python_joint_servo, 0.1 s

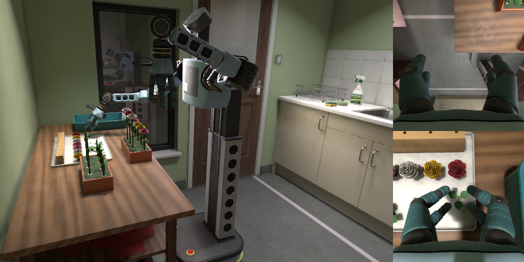R joints 25 44 -7 60 54 -55 70, 594 -527 78, 57 0 -82, 0 -100 0, 29, tips 19 -23 131, 19 23 131, -19 22 131, -19 -22 131. L joints 126 79 -99 94 -81 116 -73, 407 449 418, 0 0 -100, 0 -100 0, 112, tips 19 66 131, 19 -66 131, -19 -66 131, -19 66 131. Torso joints 750. Base. Camera 662 1279 578, -40 -87 -29, -91 41 3
right.servo_j([0.437, 0.768, -0.114, 1.039, 0.941, -0.958, 1.218])
right.gripper.move(0.029)
right.move_thumb(0.019, -0.023, 0.131)
right.move_index(0.019, 0.023, 0.131)
right.move_middle(-0.019, 0.022, 0.131)
right.move_ring(-0.019, -0.022, 0.131)
left.servo_j([2.206, 1.383, -1.728, 1.645, -1.411, 2.027, -1.281])
left.gripper.move(0.112)
left.move_thumb(0.019, 0.066, 0.131)
left.move_index(0.019, -0.066, 0.131)
left.move_middle(-0.019, -0.066, 0.131)
left.move_ring(-0.019, 0.066, 0.131)
torso.move(0.750)
base.move(0.000, 0.000, 0.000)

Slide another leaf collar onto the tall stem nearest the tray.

right.servo_j([0.454, 0.759, -0.120, 1.008, 0.944, -0.951, 1.196])
right.move_middle(-0.019, 0.023, 0.131)
